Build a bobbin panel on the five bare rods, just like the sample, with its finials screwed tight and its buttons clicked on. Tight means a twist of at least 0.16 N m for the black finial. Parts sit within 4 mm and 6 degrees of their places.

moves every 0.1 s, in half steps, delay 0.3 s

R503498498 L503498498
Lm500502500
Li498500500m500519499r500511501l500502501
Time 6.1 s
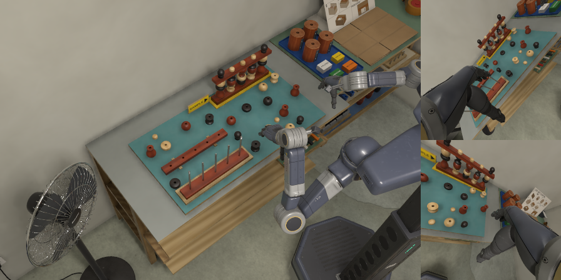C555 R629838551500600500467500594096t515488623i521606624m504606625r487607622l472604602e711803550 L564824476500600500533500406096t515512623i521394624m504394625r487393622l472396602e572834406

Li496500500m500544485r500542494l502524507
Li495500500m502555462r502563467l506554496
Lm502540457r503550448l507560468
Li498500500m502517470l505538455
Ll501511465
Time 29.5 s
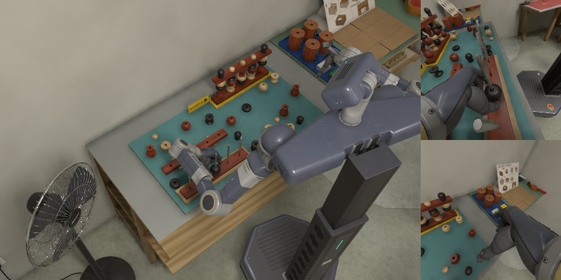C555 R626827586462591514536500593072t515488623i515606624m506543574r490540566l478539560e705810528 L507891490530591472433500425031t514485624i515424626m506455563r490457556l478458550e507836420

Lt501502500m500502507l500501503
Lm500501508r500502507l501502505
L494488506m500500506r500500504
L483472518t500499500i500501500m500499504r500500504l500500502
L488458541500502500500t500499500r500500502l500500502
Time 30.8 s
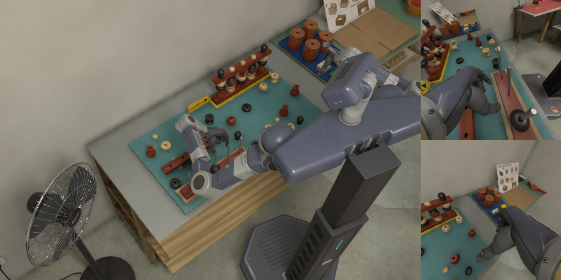C555 R626827586462592514536500593072t515488623i515606624m506543574r490540566l478539560e705810528 L519880513527591468425499434035t515488624i515419626m506456574r490460566l479461559e499831441

L586504557503512501500e514498574
L583504556501514502500e519494578
L585504555500514500500e527492583
L585506555502512499500e534490583
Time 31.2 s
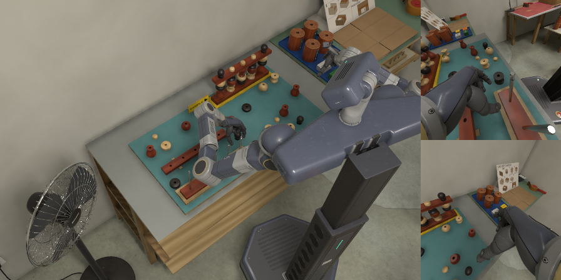C555 R626827586462592514536500593072t515488623i515606624m506543574r490540566l478539560e705810528 L538881526524591466418500442035t515488624i515419626m506456574r490460566l479461559e501831457

L583508556502512499500e539486584
L581510553502514499500e548484583
L576516549503512501500e554486577
L560518538503508501500
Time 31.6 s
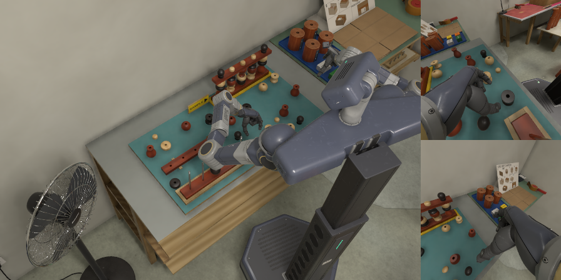C555 R626827586462592514536500593072t515488623i515606624m506543574r490540566l478539560e705809528 L556883539520591463413499452035t515488624i515419626m506456574r490460566l479461559e508829475

L536522522502506499500
L515518509
L503514501
L499508498
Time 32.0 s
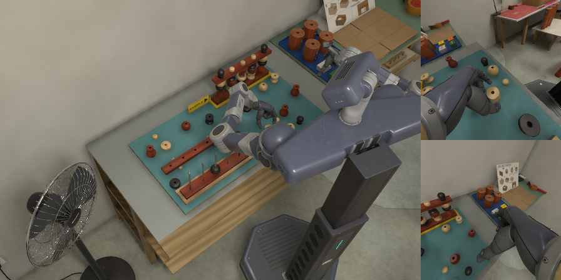C555 R627827586462591514536500593072t515488623i515606624m506543574r490540566l478539560e705809528 L571886549516591462409499459035t515488624i515419626m506456574r490460566l479461559e519826489

hold
hold
hold
hold
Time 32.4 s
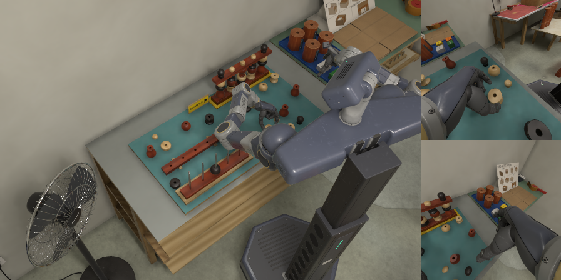C555 R626827586462591514536500593072t515488623i515606624m506543574r490540566l478539560e705809528 L572889550517591463408500460035t515488624i515419626m506456574r490460566l479461559e520827489

hold
L497498495
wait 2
L500502496
L500510496
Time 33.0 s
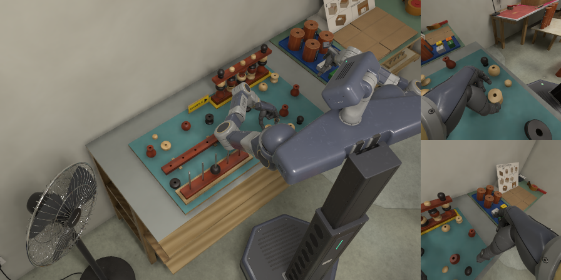C555 R626827586462591514536500593072t515488623i515606624m506543574r490540566l478539560e705809528 L572889550517591463409500460035t515488624i515419626m506456574r490460566l479461559e520827489

L498516497t500496500i500504500
L498518497t500495500i500505500
L500518496i500505500
L500512496t500496500i500506500
